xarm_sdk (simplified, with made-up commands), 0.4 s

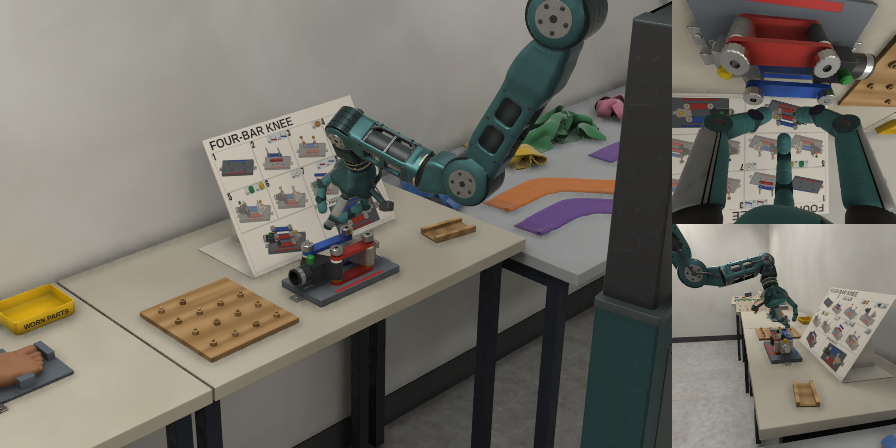R 564 -12 134, 49 2 -87, 48 83 29, 33, tips 0 -25 152, 21 12 152, -21 12 152. Base. Camera -677 1552 1052, 56 -71 -42, -79 -62 -1
arm.set_servo_cartesian([564.2, -11.9, 134.1, 161.5, 23.4, 142.4])
arm.set_gripper_position(190)
arm.move_thumb(0.0, -24.9, 152.2)
arm.move_index(21.3, 12.3, 152.2)
arm.move_middle(-21.4, 12.4, 152.4)
base.move(0.0, 0.0, 0.0)

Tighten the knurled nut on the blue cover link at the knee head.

arm.set_servo_cartesian([561.1, -24.4, 134.6, 180.5, 13.5, 187.3])
arm.set_gripper_position(189)
arm.move_thumb(0.0, -25.0, 152.1)
arm.move_index(21.5, 12.3, 152.1)
arm.move_middle(-21.0, 11.9, 152.0)
